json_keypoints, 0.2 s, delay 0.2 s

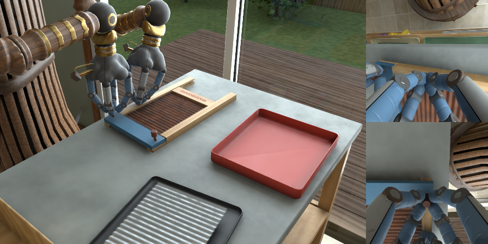R 337 -233 57, 0 -1 -100, -18 98 -1, 16, tips 0 -18 179, 18 1 179, 0 17 179, -18 1 179. L 400 -135 43, -19 -28 -94, -20 95 -24, 1, tips 0 8 177, 8 -2 179, 0 -13 182, -7 -3 178. Base. Camera 688 -1190 638, -11 84 -54, 99 13 0
{"right": {"points": [336.8, -231.8, 177.4, 340.4, -250.5, 57.6, 333.8, -214.9, 57.3], "thumb": [0.0, -18.4, 179.4], "index": [17.5, 0.5, 178.8], "middle": [0.1, 17.4, 178.7], "ring": [-18.1, 0.8, 179.3]}, "left": {"points": [423.5, -101.9, 155.4, 398.0, -125.2, 40.0, 402.2, -145.1, 45.0], "thumb": [0.0, 7.7, 176.9], "index": [7.8, -2.5, 179.1], "middle": [0.4, -12.9, 181.8], "ring": [-7.0, -2.8, 178.2]}, "base": [0.0, 0.0, 0.000]}

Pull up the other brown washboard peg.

{"right": {"points": [337.6, -232.5, 176.7, 343.7, -265.3, 56.9, 331.8, -201.1, 56.5], "thumb": [0.0, -32.1, 178.9], "index": [32.9, 0.5, 178.2], "middle": [0.1, 32.7, 178.2], "ring": [-32.5, -0.2, 178.7]}, "left": {"points": [423.2, -104.3, 139.6, 397.9, -128.6, 24.4, 401.9, -147.6, 29.2], "thumb": [0.0, -17.8, 158.6], "index": [-33.1, 0.3, 145.7], "middle": [0.3, 33.9, 144.8], "ring": [32.6, 0.2, 146.0]}, "base": [-0.1, 0.0, 0.000]}
